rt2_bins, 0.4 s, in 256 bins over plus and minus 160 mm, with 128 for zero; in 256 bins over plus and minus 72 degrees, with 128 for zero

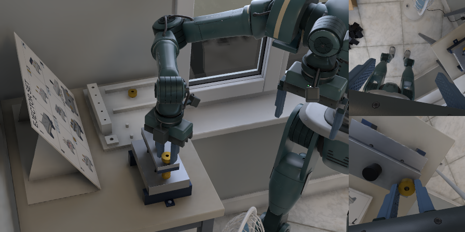R 417 -347 146, 0 0 -100, 0 100 0, 28. L 385 -35 389, 0 0 -100, 0 -100 0, 110. Base. Camera 1318 185 1171, -66 -38 -65, -53 85 4

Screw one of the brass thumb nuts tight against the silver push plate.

0 128 126 128 128 129 44 255 128 128 128 128 128 128 0 128 128 128
